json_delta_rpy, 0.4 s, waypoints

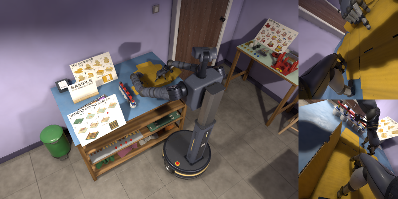R 590 -4 837, 0 0 -100, 25 97 0, 72, tips 15 -12 123, 15 106 124, 6 44 74, -10 40 66, -21 39 60. L 726 175 826, 38 -7 -92, -32 92 -20, 32, tips 15 -14 108, 16 -80 109, 6 -43 74, -10 -40 66, -22 -39 59. Base. Camera -803 984 2397, 58 -35 -74, -52 -85 0

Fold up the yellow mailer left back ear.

{"right": {"position": {"x": -0.6, "y": 0.2, "z": -22.8}, "rotation": {"roll": 0.0, "pitch": -0.1, "yaw": 0.0}, "thumb": {"thumb_x": 0.3, "thumb_y": 0.0, "thumb_z": -0.2}, "index": {"index_x": -0.2, "index_y": -0.2, "index_z": -0.3}, "middle": {"middle_x": 0.0, "middle_y": -0.4, "middle_z": 0.0}, "ring": {"ring_x": 0.0, "ring_y": 0.1, "ring_z": -0.3}, "little": {"little_x": 0.3, "little_y": 0.3, "little_z": 0.2}}, "left": {"position": {"x": -1.7, "y": -10.7, "z": 2.1}, "rotation": {"roll": 0.1, "pitch": 0.0, "yaw": 0.1}, "grip": 0.33, "thumb": {"thumb_x": 0.3, "thumb_y": -0.7, "thumb_z": 0.4}, "index": {"index_x": 0.0, "index_y": 0.0, "index_z": -0.1}, "middle": {"middle_x": 0.0, "middle_y": 0.0, "middle_z": 0.1}, "ring": {"ring_x": 0.0, "ring_y": 0.0, "ring_z": 0.1}, "little": {"little_x": 0.2, "little_y": -0.1, "little_z": 0.0}}}
